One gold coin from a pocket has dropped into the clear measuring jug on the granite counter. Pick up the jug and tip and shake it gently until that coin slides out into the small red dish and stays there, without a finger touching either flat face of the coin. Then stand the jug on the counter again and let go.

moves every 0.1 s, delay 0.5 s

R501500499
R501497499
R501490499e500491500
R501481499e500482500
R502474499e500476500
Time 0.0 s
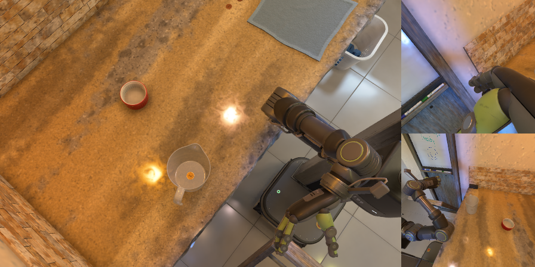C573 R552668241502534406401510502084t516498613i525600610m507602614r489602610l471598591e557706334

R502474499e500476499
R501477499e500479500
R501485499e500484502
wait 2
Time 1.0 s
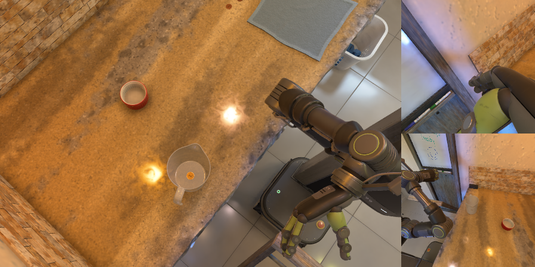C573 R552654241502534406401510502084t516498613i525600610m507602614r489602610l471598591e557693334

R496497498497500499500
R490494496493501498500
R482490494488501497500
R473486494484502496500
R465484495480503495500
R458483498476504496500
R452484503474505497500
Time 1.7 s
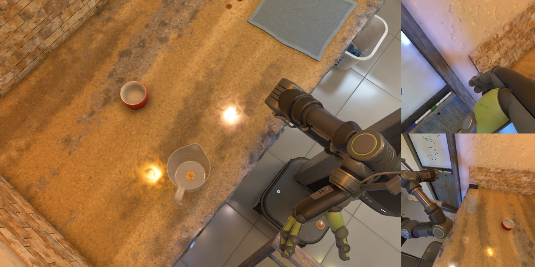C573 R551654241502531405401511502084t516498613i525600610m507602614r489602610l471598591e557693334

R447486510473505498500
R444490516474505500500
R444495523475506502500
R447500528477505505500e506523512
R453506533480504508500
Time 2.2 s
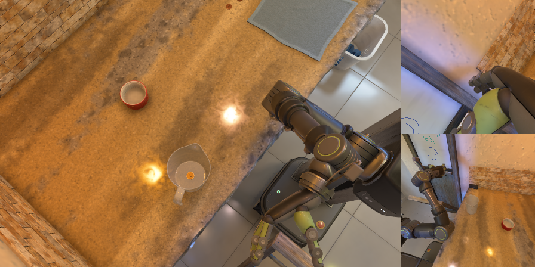C573 R533645239498499400402518501084t516498613i525600610m507602614r489602610l471598591e556699336

R462513534486502511500e512520517
R470521534492501513500e518511522
R476529534499500513500
R482538535506498512500e529492526
R484549540513499511500e532489527
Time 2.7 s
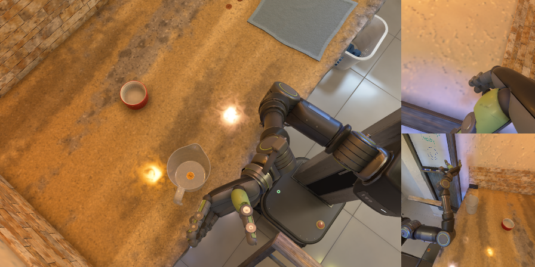C573 R505641250492457410401515502084t516498613i525600610m507602614r489602610l471598591e557710341

R486561545522499508500e536484526
R488567555527501504500e537485523
R494564558528502500500
R500559558527503497500
R505548554525503496500
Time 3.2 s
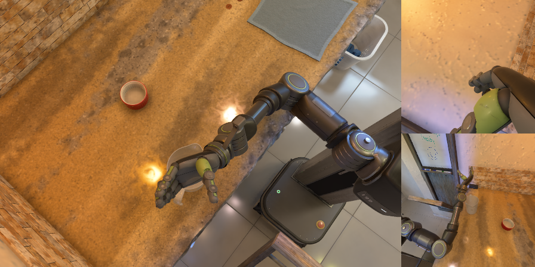C573 R491654268501450413400495501084t516498613i525600610m507602614r489602610l471598591e567715351

R508540549522503495500
R509531541518502494500
R508523533514502495500
R507514522510501496500
R504508511506501498500
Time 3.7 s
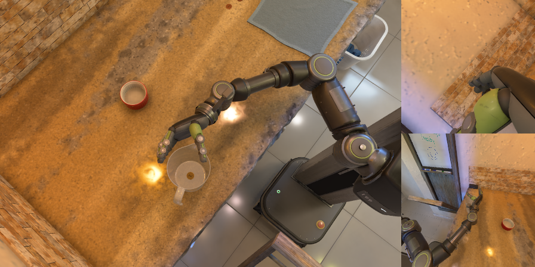C573 R487688297500493400400492501084t516498613i525600610m507602614r489602610l471598591e585707361

R502502503
R500500499501500500500
hold
hold
hold
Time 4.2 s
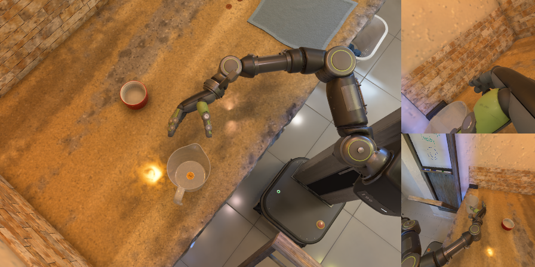C573 R491701315497519402400500503084t516498613i525600610m507602614r489602610l471598591e595698363

hold
R501499498
R501499497
R501499497
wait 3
Rt500499500i500502500
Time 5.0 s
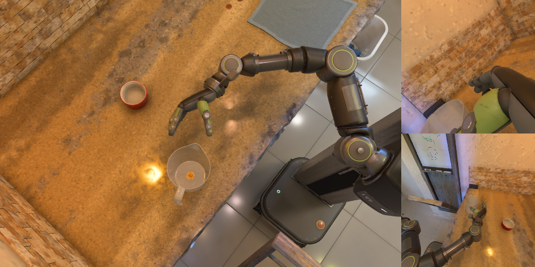C573 R491701315497521402400500503084t516498613i525600610m507602614r489602610l471598591e596698363

Rt500495498i500506497m500504498r500502499
Rt500490496i500511494m500509495r500505497l499504498
Rt500486495i500514492m500510494r500511493l499505497
Rt500488495i500512492m500511493r500513492l497511491
Ri500508493m500508494r500509494
Rt500497498i500505495r500506496
Rl499503497
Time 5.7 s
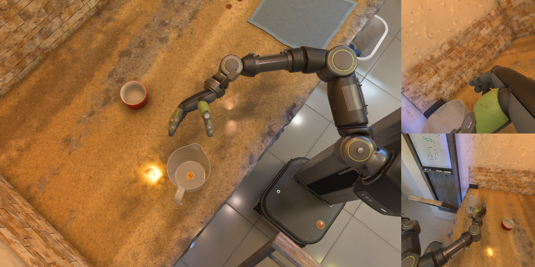C573 R491701315497521402400500503084t516496613i525602609m507604613r489603610l471598591e596698363

Rm500501500l499503497
R501502498
R500507498
R500516497l499503497
R499524495
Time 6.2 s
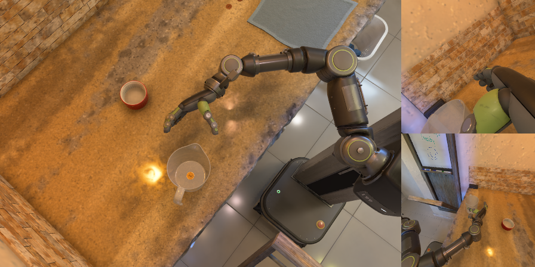C573 R491701315497521402400500503084t516483607i525614601m507617605r488616601l468607584e596698363

R499530494
R499532493
R499533490
R499531487
R499527481
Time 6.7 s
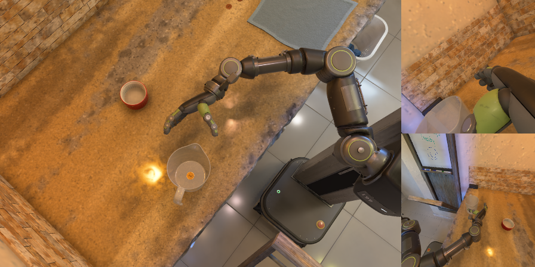C573 R491706315497521402400500503084t516482607i525615600m507618605r488617601l468609582e596699363

R499520475
R500513471
R500508471
R500505474
R500504479
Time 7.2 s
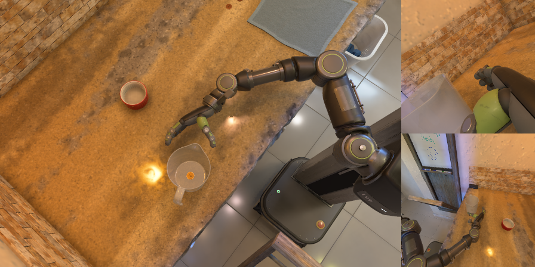C573 R490722310497520402400500503084t516482607i525615600m507618605r488617601l468609581e594706364

R500502484
R500501490
R501500493
hold
hold
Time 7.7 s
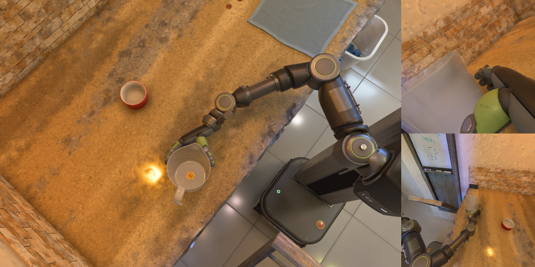C573 R490728297497521402400500503084t516482607i525615600m507617605r488617601l468610581e591709363

hold
Rt500504500i500496503m500495503r500495503l501496504
Rt500506501i500495504m500494504r500494504l502495504
Ri500495504m500494504l502495504
Rt500505502i500494504m500495504r500496503l501496503
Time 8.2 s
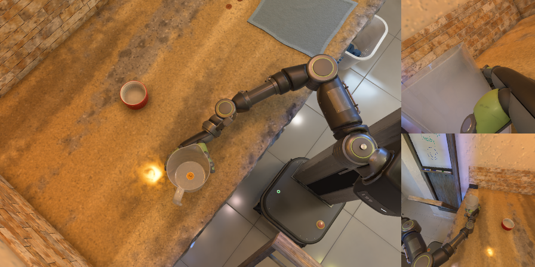C573 R490729293497521402400500503084t516482607i525615600m507617605r488617601l468610581e589710363

Rt500505502i500493504m500495503r500496503l501495504
Rt500499500i500498501m500494503r500495503l501495504
Rt500498499m500494503r500494504
Rt500498499m500495503r500494503l501495503
Rt500501501i500497502m500500499r500495503l501498501
Rt500508502i500494502m500500499
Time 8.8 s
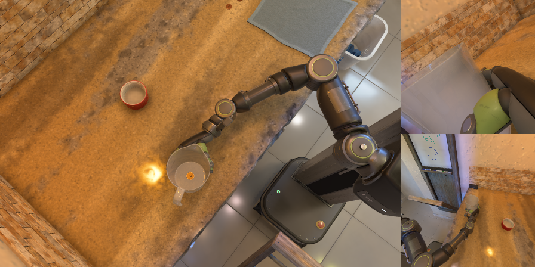C573 R490729293497521402400500503084t516488608i525610605m507610610r489611605l469603587e589710363

Rt500515504i500492503m500499499
Rt500516504i500492503m500496501r500498501
Rt500516503i500491504m500493503r500496501
Ri500489504m500492503r500495502l500498501
hold
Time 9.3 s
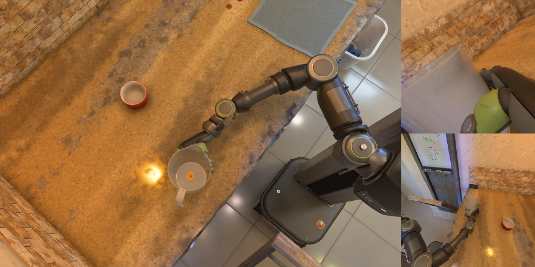C573 R490729293497521402400500503084t516486608i525608606m507606613r489603609l471597591e589710363

Ri500488504
hold
Rt499514501r500494502
R500494499
R500487499
R498478503498501498500
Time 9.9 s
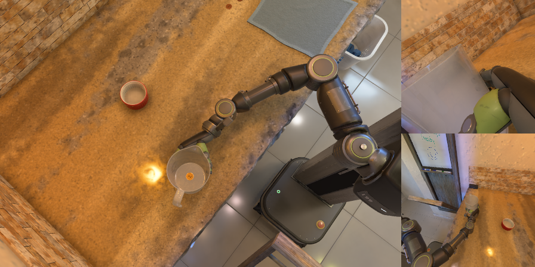C573 R490729294497521402400500503084t516491610i525607606m507606613r489605609l471596591e589710363

R496474508496503495500t499513501r501496501
R493478514493506492500
R490487518490507489500
R486494521488508488500
R484496522487509488500
R483497523487509488500
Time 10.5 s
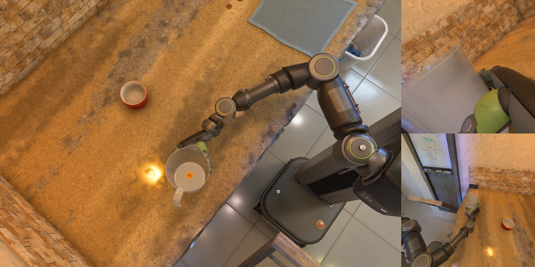C573 R489724294497520402400501504084t516491610i525607606m507606613r488604609l471596592e589707363

R482497524487509489500
R481498524488509489500
R479499524487509489500
R478500524487509490500
R478500524486510491500
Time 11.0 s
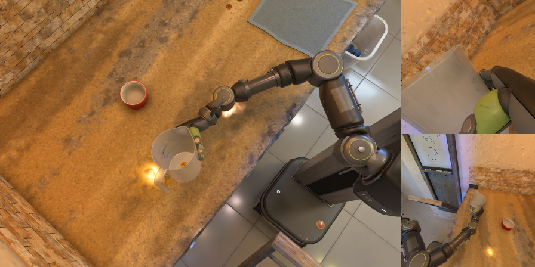C573 R483718304487504401403521514084t516491610i525607606m507606613r489604609l471596592e590703362

R479500523486510491500t499512500i499488504r500495502
R480498521485509491500
R480498519485508492500
R482498517485508492500
R485498514484507492500
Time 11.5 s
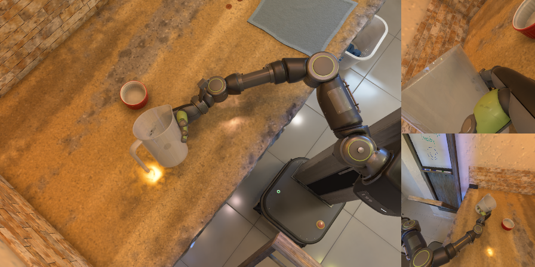C573 R472717317471486406412543521084t516491610i525607606m507606613r489604609l471596592e586703361

R487498512483507492500
R491498507483505493500
R495499503483504493500
R498500500484502493500
R500501500484501494500t498511501r501494502
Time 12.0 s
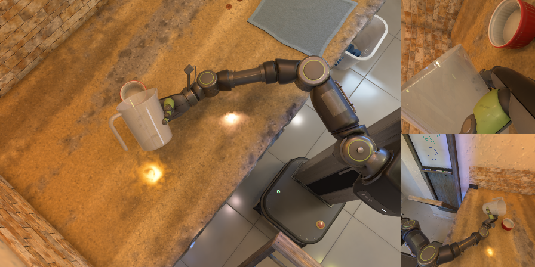C573 R461716328454468418424562519084t516491610i525607606m506606613r488604609l471596592e580704359

R500501500488501495500
R500500500492500497500
R501500499496500498500
hold
hold
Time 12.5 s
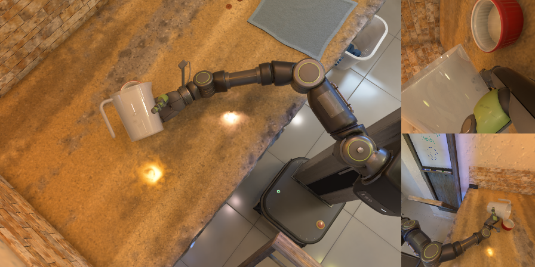C573 R456716333442452434434575504084t516491610i525607606m506606613r488604609l471596592e577705358

hold
hold
R500499500498500500500
R500500500495500499500
R500502501491500497500
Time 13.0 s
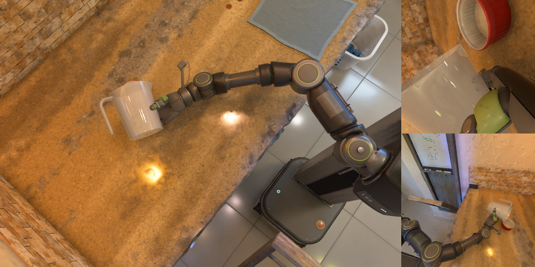C573 R456717334439447441438578494084t515490610i525607606m506606613r489604609l471596592e577706358

R499502502489500497500
R499500502489500497500
R499497502489500497500t500511501r500493502
R499495502490500497500
R499493502490500497500
R500493502491500497500
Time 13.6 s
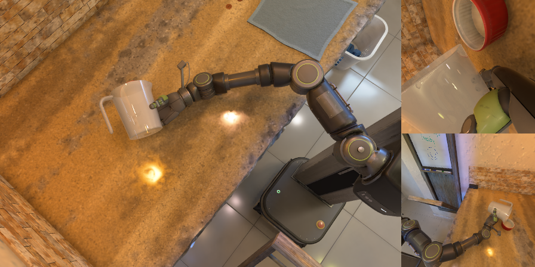C573 R455717334438444445440579489084t515490610i525607606m506606613r489604609l471596592e577707358

R500493502492500497500
R501493501493500498500
R501494499494500498500
R499495502495500498500
R498496506496500498500t497511501i500487505r500495502
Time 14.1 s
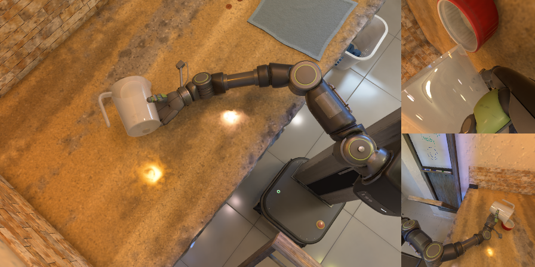C573 R454716336435438456444578473084t517490610i525607606m506606613r488603609l471596592e576708357

R499496503495500498500
R502495498495500498500
R501495500495500498500i500487504r501493502
R499495505495500498500
R498496505495500498500
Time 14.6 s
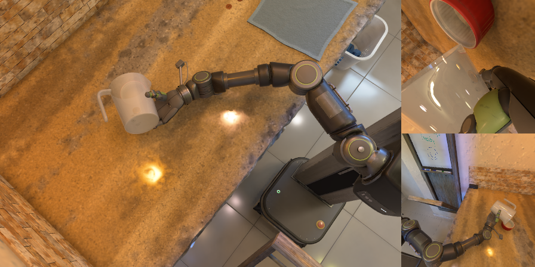C573 R454714338432436464448577464084t517490610i524607606m506606613r488603609l471596592e576707357

R499496501495500499500
R501496499495500499500
R501496500495500498500
R500495502495500498500
R500495502495500498500
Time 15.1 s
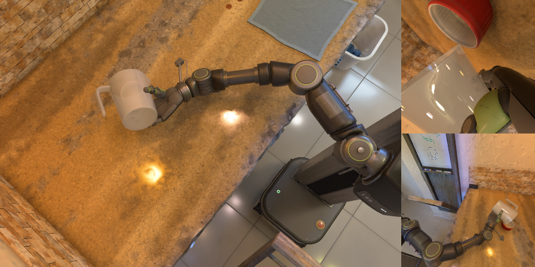C573 R453712340429436470451575457084t515490610i525606607m507606613r489603609l471596592e576706357

R500496502495500498500
R500497502496500498500
R500497501497500499500
hold
Rt500512501r500494502
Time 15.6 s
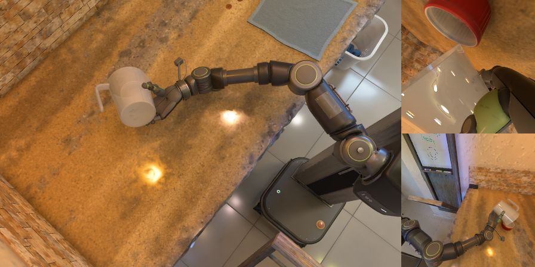C573 R452710342427436476453573450084t515490610i525606607m507606613r489603609l471596592e575706357

hold
hold
hold
hold
hold
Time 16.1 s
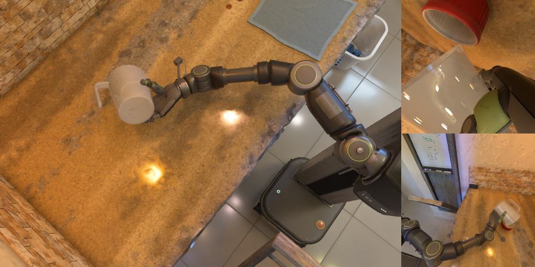C573 R452709343426436480455570445084t515490610i525606607m507606613r489603609l471596592e575706356

hold
R502499498503500501500
R503501496506500502500
R504503492510500504500
R505504490514501506500t497512501
R505505489517501507500
R505505489518500507500
R504505490519500507500
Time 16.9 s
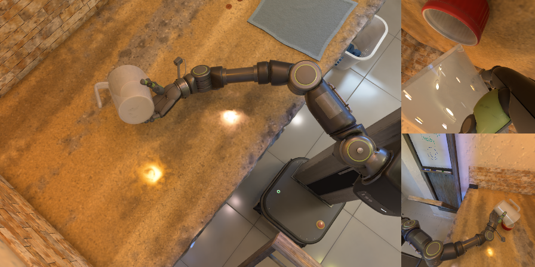C573 R452710343426436479455571446084t517490610i525606607m507606613r489603609l471596592e575706356

R504504491519500507500
R504503492518500507500
R504502492518500507500
R504501494518500507500
R503500494518500507500
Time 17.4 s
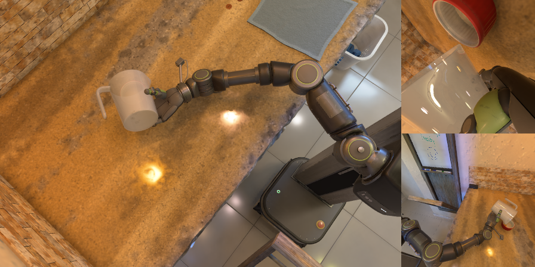C573 R454712338432437464447577465084t516490610i525606607m507606613r489603609l471596592e577707357

R505499494518499506500
R507498492518497507500
R510498490517496507500e504494501
R512497487517496507500t500511501m500493501e506494502
R515498484517495508500e508495503
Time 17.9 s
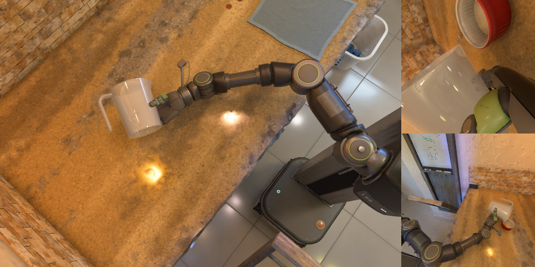C573 R455715334439444444438578491084t515490610i525606607m507606613r489603609l471596592e578707358

R518499482517494508500
R519500480516493508500
R520500479516492508500
R520499478515492509500
R521499478515492510500
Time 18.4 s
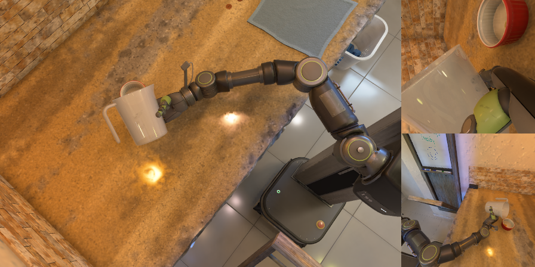C573 R459715330448458426429569511084t515490610i525606607m507606613r488603609l471596592e580705359

R521498477515492510500
R521498477515491510500
R520499477514491510500
R519499477513491511500
R518499477513491511500
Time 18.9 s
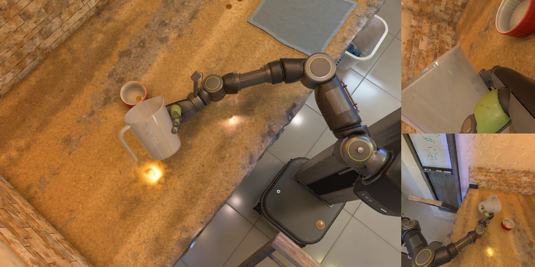C573 R469716320462476411418553520084t516490610i525606607m506605613r488603609l471596592e585703361

R517500478513491512500
R516501479513492512500
R515503479513492513500
R514504479512492513500
R512507480511492512500
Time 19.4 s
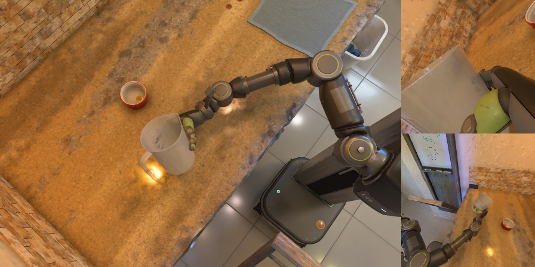C573 R479716308479495402407532518084t516490610i525606607m506605613r488603609l471596592e589703362

R509514485507494508500
R506520490503496504500
R503520496
R501516498
R501511499
